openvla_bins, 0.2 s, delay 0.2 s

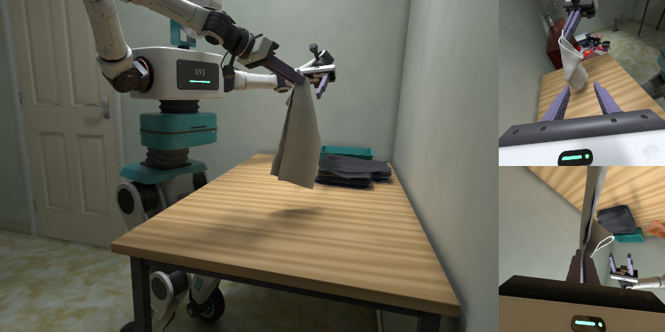R 134 -235 906, 82 37 44, -42 -13 90, 6. L 202 -242 1130, -36 67 -65, -89 -2 46, 60. Base. Camera 1120, 2 -98 -22

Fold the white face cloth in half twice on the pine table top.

137 130 126 128 132 130 13 130 131 122 121 118 123 126 128 128 128
